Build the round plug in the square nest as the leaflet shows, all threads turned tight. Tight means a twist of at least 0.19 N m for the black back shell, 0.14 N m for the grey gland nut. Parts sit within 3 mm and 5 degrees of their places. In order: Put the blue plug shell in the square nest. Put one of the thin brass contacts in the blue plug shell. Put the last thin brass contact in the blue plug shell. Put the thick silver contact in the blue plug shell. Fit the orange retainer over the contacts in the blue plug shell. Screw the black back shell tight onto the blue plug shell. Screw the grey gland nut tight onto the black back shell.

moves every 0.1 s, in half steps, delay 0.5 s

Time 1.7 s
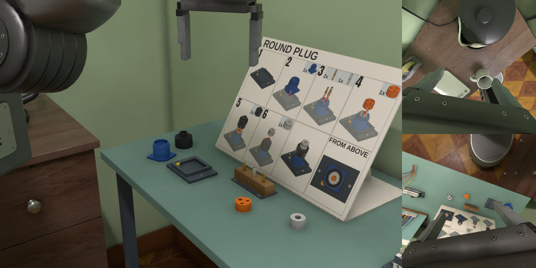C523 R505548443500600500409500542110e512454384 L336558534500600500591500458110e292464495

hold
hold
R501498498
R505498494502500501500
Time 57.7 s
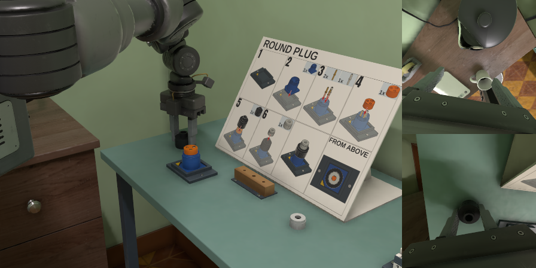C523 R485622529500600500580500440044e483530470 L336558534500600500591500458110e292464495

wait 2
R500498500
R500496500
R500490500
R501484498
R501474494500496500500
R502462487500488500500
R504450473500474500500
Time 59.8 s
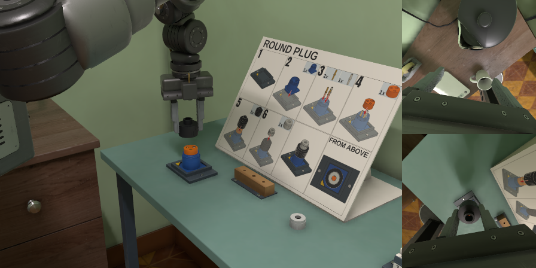C523 R489603500500600500597500526044e509503452 L336558534500600500591500458110e292465495

R500506500
hold
hold
hold
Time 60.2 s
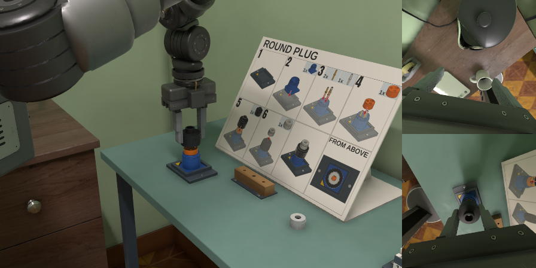C523 R490605493500600500588500547044e516504446 L336558534500600500591500458110e292465495

hold
hold
R500502500
R500506500
R500508500
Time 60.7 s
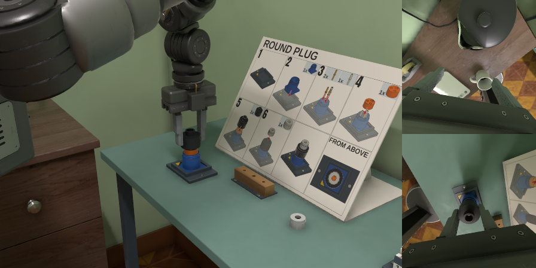C523 R490606493500600500588500547044e516505447 L336558534500600500591500458110e292465495

R500510500
R500512500
R500514500
R500512500
R500512500
R500510500
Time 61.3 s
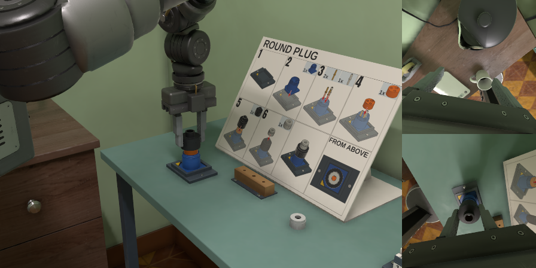C523 R490607493500600500588500547044e516505447 L336558534500600500591500458110e292465495

hold
R500500500
hold
hold
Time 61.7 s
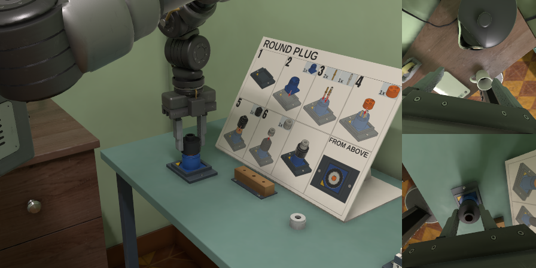C523 R490610494500600500588500547044e516507447 L336558534500600500591500458110e292465495

hold
hold
hold
R501500498500522500500
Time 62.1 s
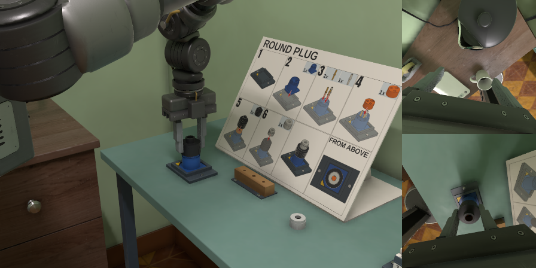C523 R490611494500600500588500547044e516508448 L336558534500600500591500458110e292465495

R501500498500550500500
R501500498498582499500
R501500498498602499500
R501500498498616499500
R501500498500618500500e509518495
R499500497500618500500
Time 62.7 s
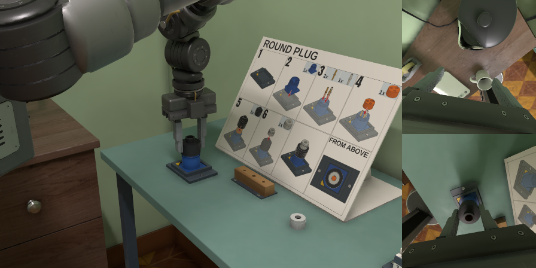C523 R490611494500600501592500538044e516508448 L336558534500600500591500458110e292465495

R499500497500612500500
R498500499499588502500
R498500499499560502500
R498500499499544502500
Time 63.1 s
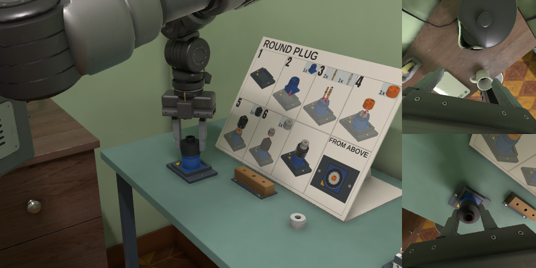C523 R491611494500600500595500470044e518512447 L336558534500600500591500458110e292465495

R498500499500540500500
R498500499499540502500
R498500499499544502500
R498500499499568502500e496496503
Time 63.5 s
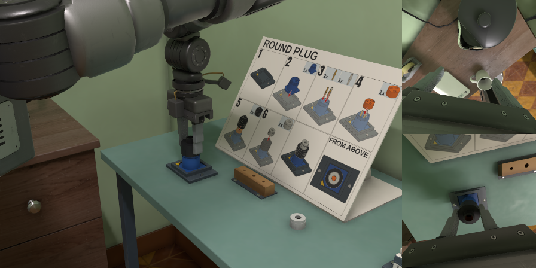C523 R491611493500600500551500414044e519517446 L336558534500600500591500458110e292465495

R498500499500596500500e496490503
R498500499500614500500
R498500499500614500500e500500500
R500500500499590502500e497492501
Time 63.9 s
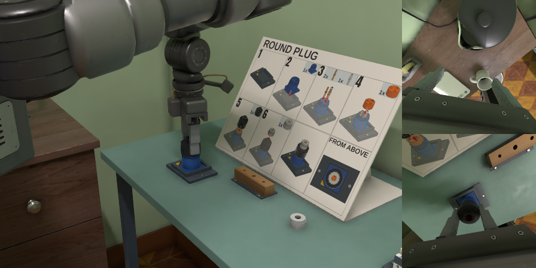C523 R491611493500600500525500403044e520518446 L336558534500600500591500458110e292465495

R500500500499562502500
R498500499499544502500
R498500499502540501500
R500500500502538501500
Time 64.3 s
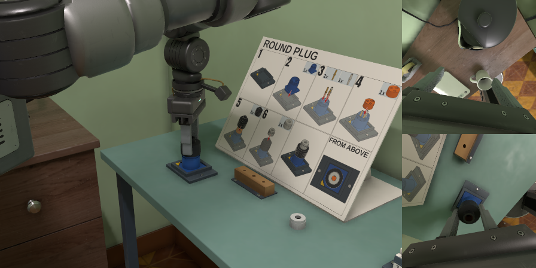C523 R491611493501600500465501406044e519518446 L336559534500600500591500458110e292464495

R500500500500542500500e500502500
R500500500499568502500e497490501
R500500500500596500500
R498500499502614501500e504506497
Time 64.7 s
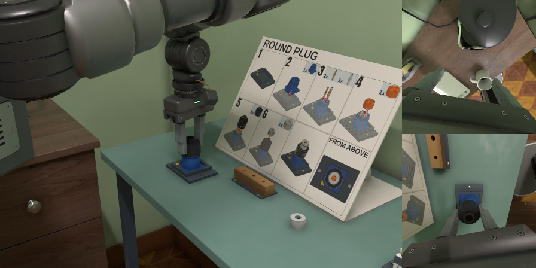C523 R491611493501600500427500432044e519518446 L336558534500600500591500458110e292465495

R500500500502614501500e500502500
R500500500501598503500
R499500502500574500500
R499500502500542500500e500502500
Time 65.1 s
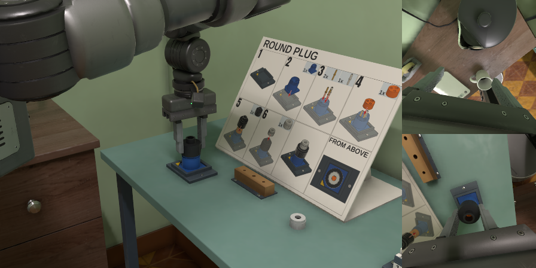C523 R491611493500600500408500462044e519517446 L336558534500600500591500458110e292465495

hold
hold
hold
hold
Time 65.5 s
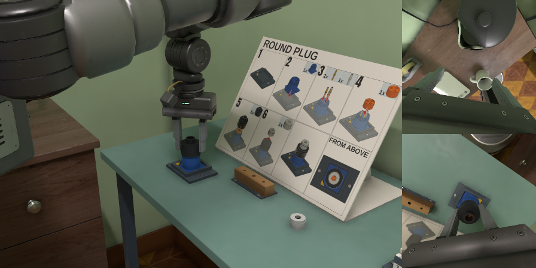C523 R491611493500600500405500532044e520518446 L336558534500600500591500458110e292464495

R500500500500498500511
R500500500500494500500
R500500500502474501500
R500500500502450501500
R501498498500418500500
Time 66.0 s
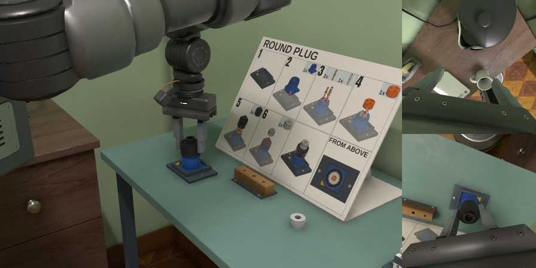C523 R490611493500600499410500543044e519518446 L336558534500600500591500458110e292465495

R500498500500392500500e490478506
R500500500500378500500
R500500500500374500500
R500500500500376500500e491478505
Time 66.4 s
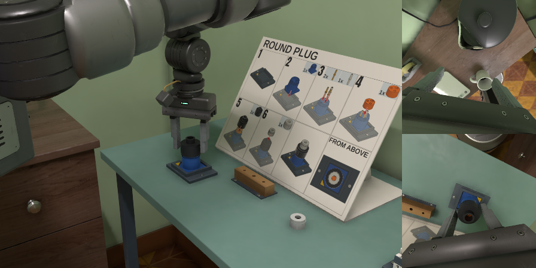C523 R490611494500600500405500532055e519518446 L336558534500600500591500458110e292465495

R500498500502374501500
R498500499502374501500e489472504
R500500500500374500500
R500500500500374500500e491486505
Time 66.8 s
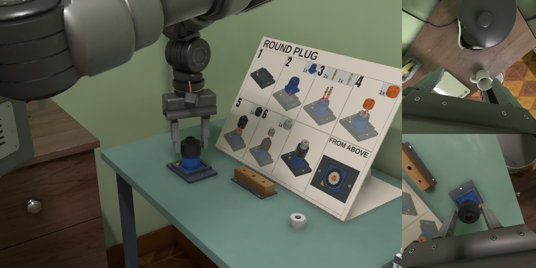C523 R490611493500600499413500451055e518514447 L336559534500600500591500458110e292465495

R500498500500374500500
R501500498500374500500e503504499
R500500500500374500500
R500500500500374500500e504502497
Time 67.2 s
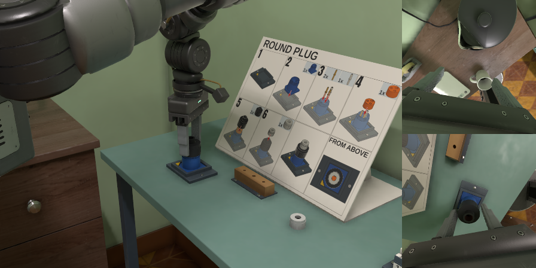C523 R490611493500600500470500404055e517510447 L336558534500600500591500458110e292465495

R500500500500374500500e501498498
R500500500500374500500
R500500500500374500500e500500500
R500498500500374500500
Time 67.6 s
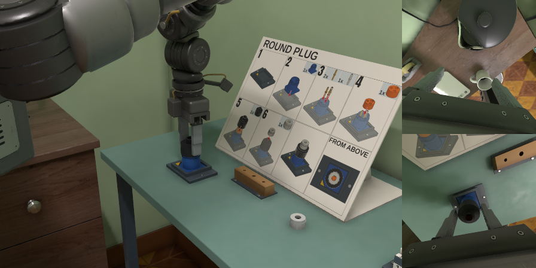C523 R490611493500600500554500416055e515508448 L336558534500600500591500458110e292465495

R501500498500374500500e506506496
R500500500500374500500
R500500500499374502500e503506499
R500500500500374500500
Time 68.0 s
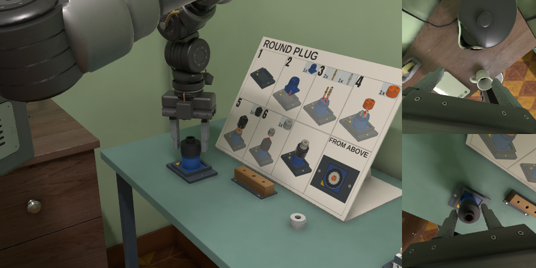C523 R490611493500600500599500486055e515508448 L336558534500600500591500458110e292465495

R500500500500374500500e504504497
R500500500500374500500
R500500500499378502500
R500498500500400500500
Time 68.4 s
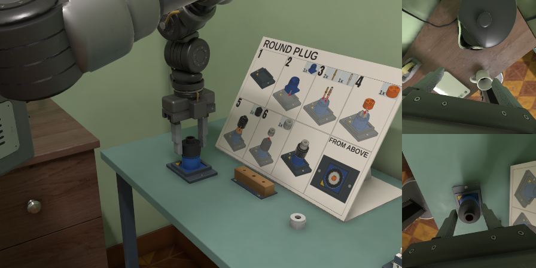C523 R490611493500600500575500566055e515508448 L336558534500600500591500458110e292464495

R500498500500424500460
R500500500500458500460
R501500498500484500460
hold
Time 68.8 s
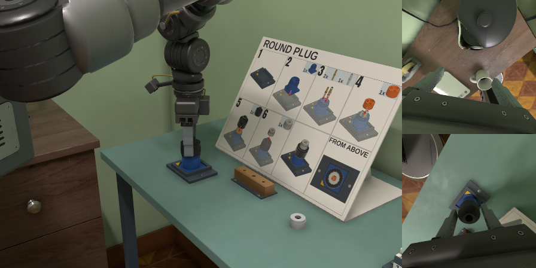C523 R490611493500600500499500600055e515508448 L336558534500600500591500458110e292465495

hold
hold
R500500500500500500460
R500500500500500500490
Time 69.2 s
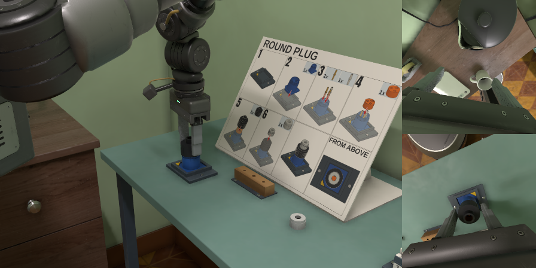C523 R490611493500600500455500589055e514505449 L336558534500600500591500458110e292465495

R500500500500504500490
R500500500500524500490
R500500500500550500500
R500500500500584500500
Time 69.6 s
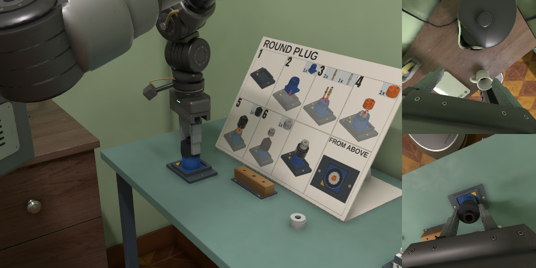C523 R491611493500600500455500589044e514505448 L336558534500600500591500458110e292465495

R500500500500610500500
R500500500500624500500
R500502500500628500500
R500502500500628500500
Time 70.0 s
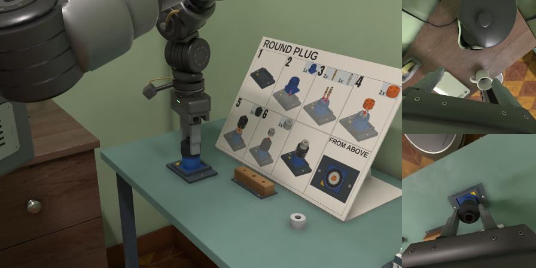C523 R490611493500600500470500595044e514506448 L336558534500600500591500458110e292465495

R501502498500628500500
R501502498500630500500e509520495
R500502500500630500500
R498502499500628500500
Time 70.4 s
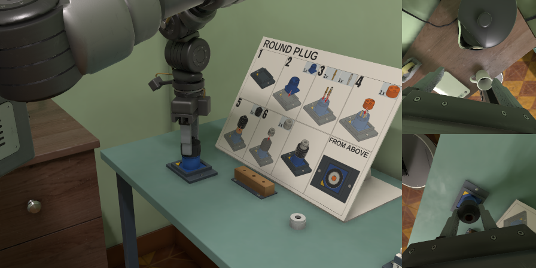C523 R490611494500600500537500593044e516510448 L336558534500600500591500458110e292465495

R498502499500628500500
R500502500500628500500e500504500
R500502500500628500500
R498502499500628500500e500498500
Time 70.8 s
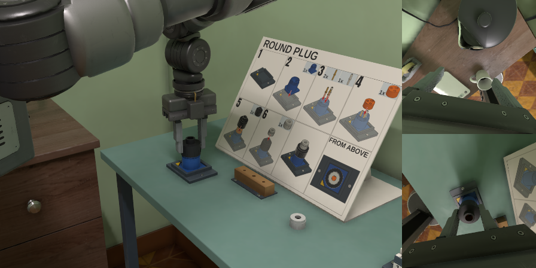C523 R491611494500600500595500530044e519515446 L336558534500600500591500458110e292465495

R498502499500628500500e500498500
R500502500500628500500
R498502499500622500500e500496500
R500502500500596500500
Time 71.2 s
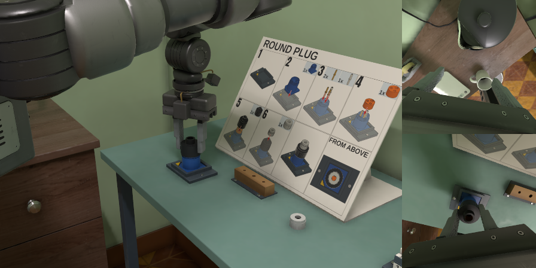C523 R491611494500600500578500437044e520518446 L336558534500600500591500458110e292465495

R500502500500566500500
R500502500499548502500
R500502500499544502500
R498502499500542500500e500504500
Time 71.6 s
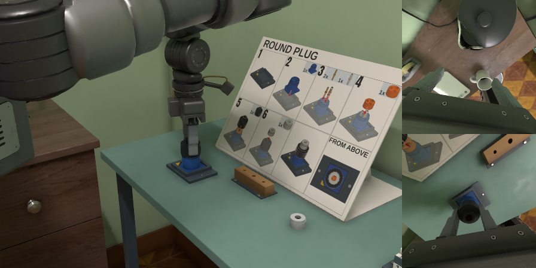C523 R491611494500600500512500401044e520518446 L336558534500600500591500458110e292465495

R498502499500548500500e496492503
R498502499500574500500e496490503
R500502500500604500500
R500502500500622500500e500500500
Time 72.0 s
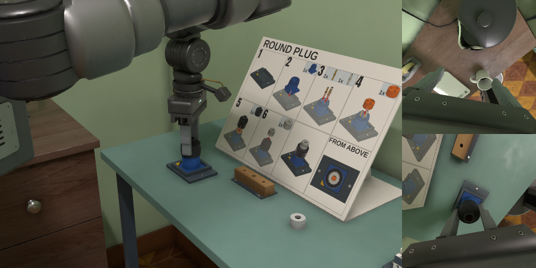C523 R491611494500600500467500406044e520519446 L336558534500600500591500458110e292465495

R500502500499628502500
R500502500500630500500e500500500
R500502500500624500500e500496500
R500502500500604500500
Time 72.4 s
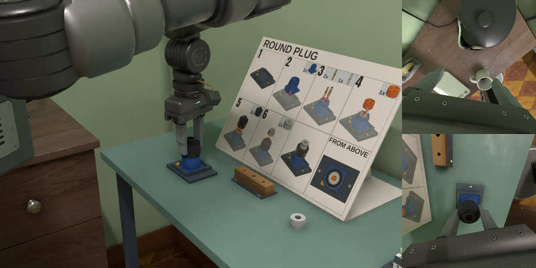C523 R490611493501600500424501435044e520518446 L336558534500600500591500458110e292464495

R500502500500576500500
R500502500500542500500
hold
hold
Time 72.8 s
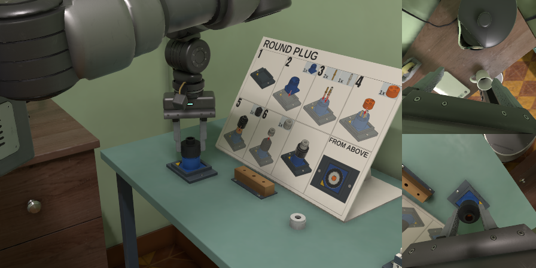C523 R491611493500600500400500507044e520519446 L336558534500600500591500458110e292465495

hold
R500502500500498500511
R500502500500492500500
R500502500500474500500
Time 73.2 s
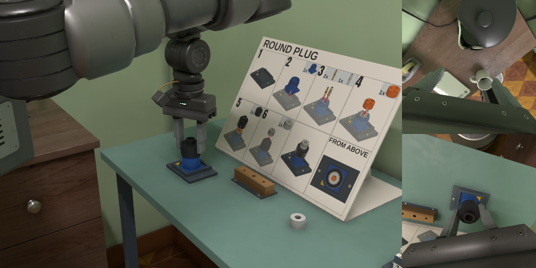C523 R490611493500600500413500550044e520519446 L336558534500600500591500458110e292465495

R500502500500448500500e496488503
R500500500500416500500
R500498500500390500500
R499500497500376500500e491476505
R500498500500372500500
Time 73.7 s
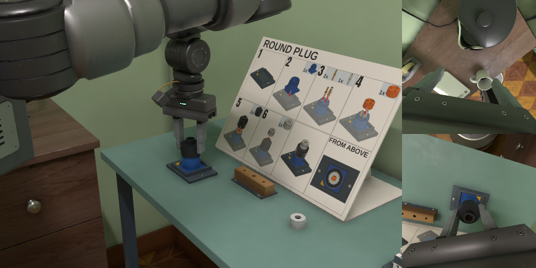C523 R490612493500600500410500545055e520520446 L336558534500600500591500458110e292465495

R500498500500372500500
R500498500500372500500e488474506
R500500500500372500500
R500500500500374500500
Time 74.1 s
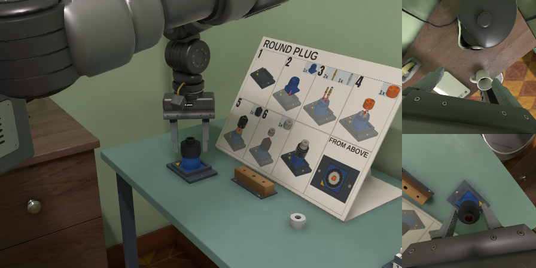C523 R490612493500600500401500489055e519517446 L336558534500600500591500458110e292464495

R500500500500374500500
R500500500500372500500e497492501
R500500500500372500500
R501500498500372500500e504502497
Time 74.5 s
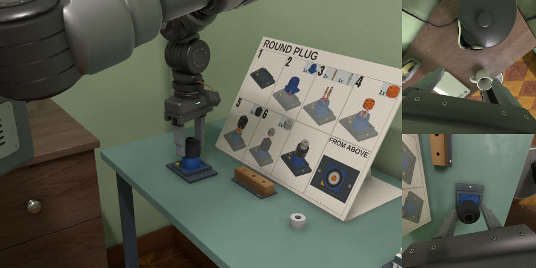C523 R490612493500600500455500411055e516511448 L336558534500600500591500458110e292465495

R500500500500372500500
R500500500500374500500e504502497
R500500500500372500500
R500500500500372500500e503504499
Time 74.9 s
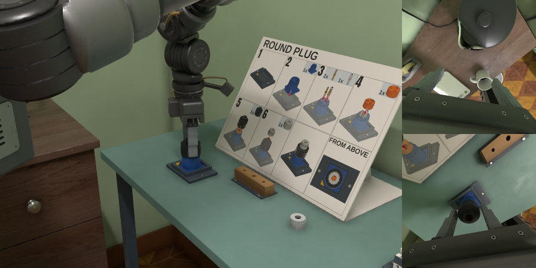C523 R490612493500600500540500408055e515508448 L336558534500600500591500458110e292465495

R500500500500372500500
R500500500500372500500e503506499
R500498500500372500500
R500500500499372502500e504504497
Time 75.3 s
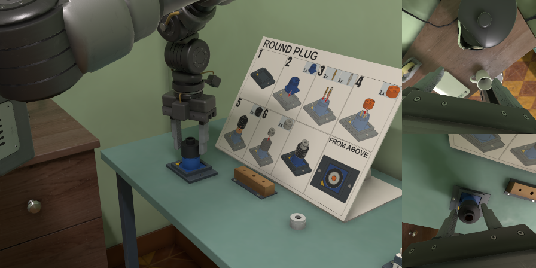C523 R490612493500600500592500461055e515508448 L336558534500600500591500458110e292465495

R501500498500372500500
R501500498500372500500e503506499
R500498500500372500500
R500500500500376500500
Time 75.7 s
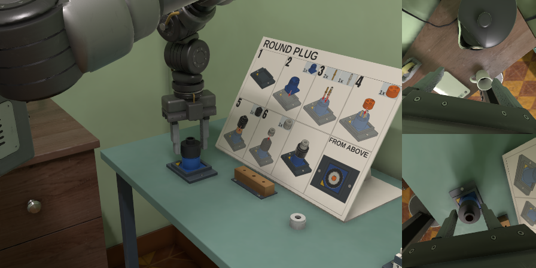C523 R490612493500600500589500547055e515508448 L336558534500600500591500458110e292465495

R500500500500398500500
R500500500500426500460
R500498500500458500460
R501500498500484500460
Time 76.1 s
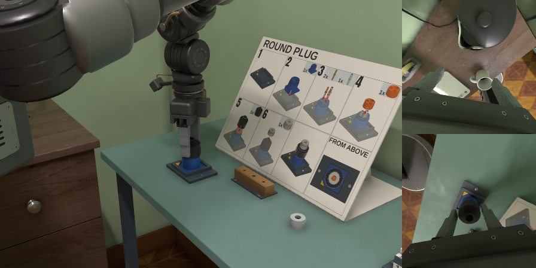C523 R490612493500600500521500598055e515508448 L336558534500600500591500458110e292465495

R500500500500498500490
R500500500500504500490
R500500500500524500490
R500500500500550500500
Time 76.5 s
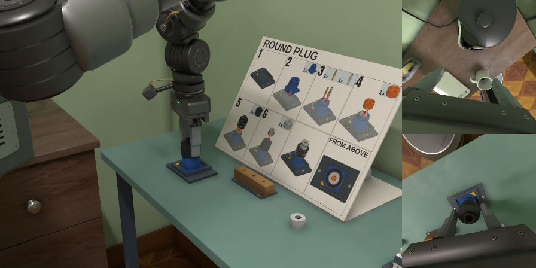C523 R490612493500600500458500591046e514506449 L336558534500600500591500458110e292465495

R500500500500584500500
R500500500500610500500
R500500500500624500500
R500500500500628500500
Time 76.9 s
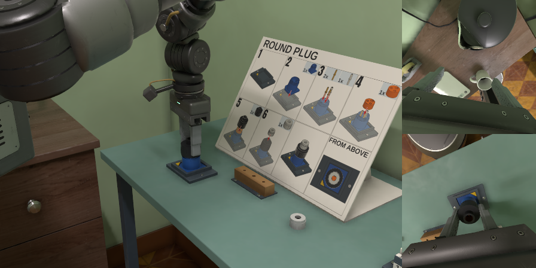C523 R490612493500600500460500592044e514506449 L336558534500600500591500458110e292465495

R500500500500628500500
R501500498500628500500
R501500498500628500500e509522495
R500500500500628500500
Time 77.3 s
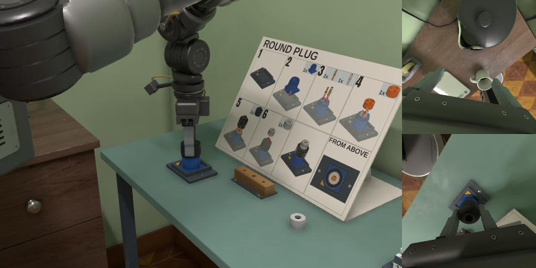C523 R490612493500600500517500599044e516509448 L336558534500600500591500458110e292465495

R498500499500628500500
R498500499500628500500e506520496
R498500499500628500500e500500500
R498500499500628500500
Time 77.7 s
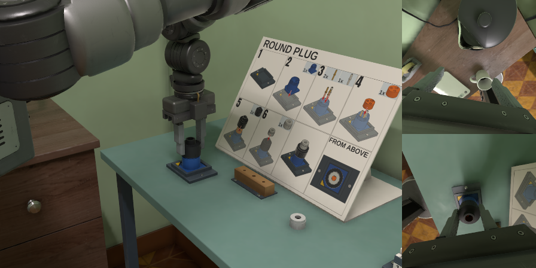C523 R491612494500600500592500540044e519516446 L336558534500600500591500458110e292465495

R498500499500628500500e500500500
R501502498500628500500e500498500
R501502498500628500500
R498502499500628500500e500500500
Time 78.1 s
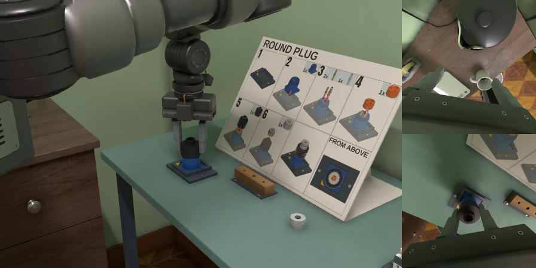C523 R491612494500600500589500455044e519518446 L336558534500600500591500458110e292464495

R498502499500628500500e500500500
R498502499500628500500e496496503
R500502500499628502500e500500500
R500502500499628502500
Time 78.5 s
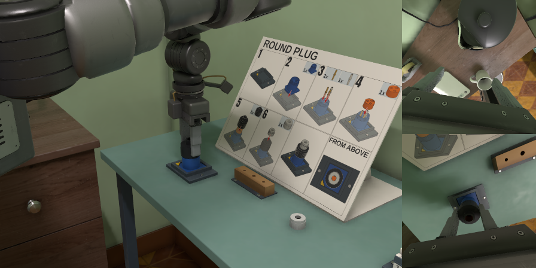C523 R491612493500600500522500402044e520519446 L336558534500600500591500458110e292464495

R500502500500628500500e500498500
R498502499500630500500
R500502500500630500500e500504500
R500502500500624500500e500498500
